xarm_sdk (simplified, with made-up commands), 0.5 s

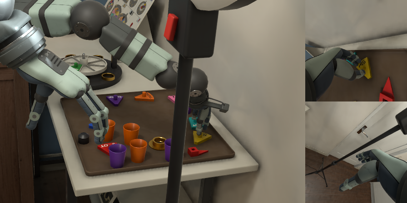R 426 -367 356, 0 0 -100, 100 0 0, 81, tips 13 -10 103, 18 89 104, 3 90 105, -11 90 102. L 642 240 42, 0 0 -100, -24 -97 0, 20, tips 12 -23 104, 20 -56 105, 5 -56 105, -8 -34 55. Base. Camera 583 -974 707, -6 90 -44, 99 9 6
right.set_servo_cartesian([425.5, -367.4, 356.4, -179.9, -0.1, 90.0])
right.set_gripper_position(850)
right.move_thumb(12.5, -10.3, 103.3)
right.move_index(17.8, 89.0, 104.3)
right.move_middle(3.3, 89.6, 105.3)
right.move_ring(-10.5, 89.9, 102.2)
left.set_servo_cartesian([642.5, 239.8, 41.9, 179.9, -0.2, -13.7])
left.set_gripper_position(214)
left.move_thumb(12.5, -22.9, 104.4)
left.move_index(20.3, -55.8, 105.3)
left.move_middle(5.4, -55.8, 105.0)
left.move_ring(-8.5, -33.5, 55.3)
base.move(0.0, 0.0, 0.0)

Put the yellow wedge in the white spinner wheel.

right.set_servo_cartesian([425.4, -367.3, 356.5, -179.9, 0.0, 90.0])
left.set_servo_cartesian([641.7, 240.2, 27.7, 179.9, -0.2, -13.8])
left.set_gripper_position(66)
left.move_thumb(12.6, -30.4, 104.4)
left.move_index(20.3, -47.2, 105.4)
left.move_middle(5.4, -47.3, 105.1)
left.move_ring(-8.5, -33.5, 55.4)
base.move(-0.1, 0.2, 0.0)
